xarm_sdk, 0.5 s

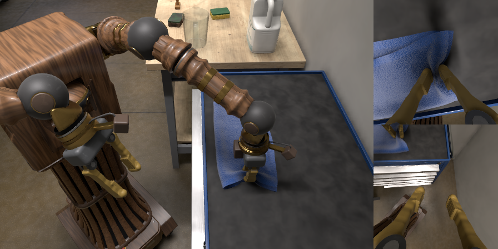R 501 -37 1147, 44 21 -87, 45 -89 1, 45. L 616 244 980, 4 3 -100, 70 -72 0, 13. Camera 804 -142 1613, -50 45 -74, 70 72 -3
right.set_servo_cartesian([501.0, -36.6, 1147.2, 179.5, -29.6, 26.8])
right.set_gripper_position(384)
left.set_servo_cartesian([615.6, 243.9, 979.8, 180.0, -2.9, 44.1])
left.set_gripper_position(115)

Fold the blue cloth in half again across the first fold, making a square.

right.set_servo_cartesian([501.3, -36.7, 1147.1, 179.5, -29.7, 26.9])
left.set_servo_cartesian([610.6, 249.0, 977.6, 179.8, -2.6, 44.1])
left.set_gripper_position(39)
